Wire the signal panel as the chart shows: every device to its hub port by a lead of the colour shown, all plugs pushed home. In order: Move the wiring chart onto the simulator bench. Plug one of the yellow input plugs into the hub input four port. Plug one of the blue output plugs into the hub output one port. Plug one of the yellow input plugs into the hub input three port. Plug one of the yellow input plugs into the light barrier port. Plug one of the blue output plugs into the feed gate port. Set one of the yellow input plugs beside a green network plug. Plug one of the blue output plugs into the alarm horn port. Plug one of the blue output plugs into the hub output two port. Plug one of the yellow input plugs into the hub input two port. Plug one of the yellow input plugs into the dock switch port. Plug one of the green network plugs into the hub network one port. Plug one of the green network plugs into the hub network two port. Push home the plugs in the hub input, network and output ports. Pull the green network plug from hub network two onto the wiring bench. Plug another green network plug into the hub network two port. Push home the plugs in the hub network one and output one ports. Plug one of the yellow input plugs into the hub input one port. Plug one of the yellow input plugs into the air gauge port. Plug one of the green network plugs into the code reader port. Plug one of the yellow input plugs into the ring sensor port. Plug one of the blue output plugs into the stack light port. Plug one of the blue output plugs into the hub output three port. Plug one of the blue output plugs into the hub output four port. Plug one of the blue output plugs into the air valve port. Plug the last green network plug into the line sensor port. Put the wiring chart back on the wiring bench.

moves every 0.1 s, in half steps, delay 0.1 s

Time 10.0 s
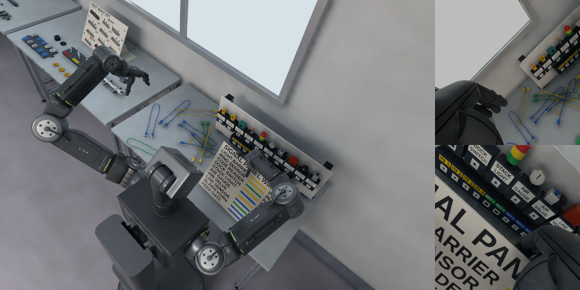C552 R575788430483597483570524567036t513515605i518564605m503564605r490565602l477566592e583707354 L443700467500600500430500428081t513510603i518411604m503410605r489410602l476412586e382694405

R500500497t500505500i500495500m500496500r500495500l500495500
Rt500505500m500496500r500495500l500495500
Rt500505500i500495500m500496500r500495500l500495500
Rt500504500i500495500m500496500r500495500l500495500
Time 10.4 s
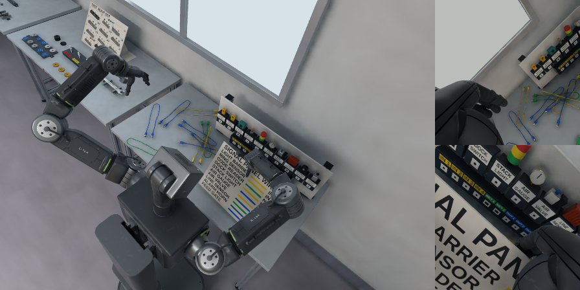C552 R575789430483597483570524567028t513519605i518560605m503561605r490560602l477561592e583707354 L443700467500600500430500428081t513510603i518411604m503410605r489410602l476412586e382694405

Rt499504500i500495500m500496500r500495500l500495500
Rt499504500i500495500m500496500r500495500l500495500
Rt500504500i500495500m500496500r500495500l500495500
Rt500505500i500495500m500496500r500494500l500495500
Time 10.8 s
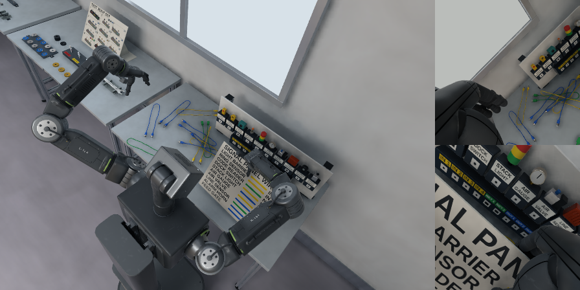C552 R575789430483597483570524567017t512524605i518553605m503556605r490554602l477555592e583707354 L443700467500600500430500428081t513510603i518411604m503410605r489410602l476412586e382694405

Rt500505500i500495500m500496500r500494500l500495500
Rt500505500i500495500m500496500r500494500l500495500
Rt500505500i500495500m500496500r500494500l500495500
Rt500505500i500494500m500496500r500494500l501500500
